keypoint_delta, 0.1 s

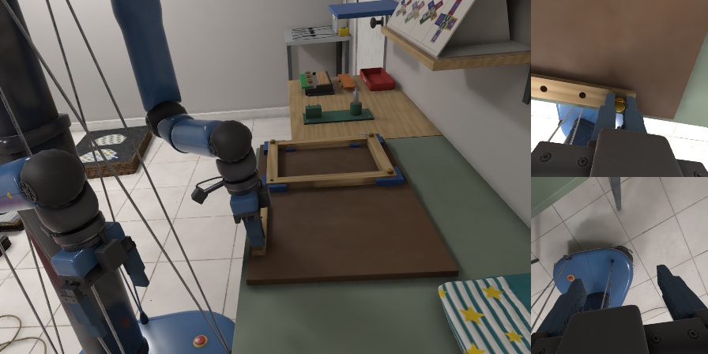R -270 448 445, 14 99 -5, -36 0 -93, 94. L -62 506 660, 12 99 0, -3 0 -100, 14. Base. Camera 555, -4 48 87, 100 9 0

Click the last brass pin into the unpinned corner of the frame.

R500500500 L500486501501500514500500486 B500500500
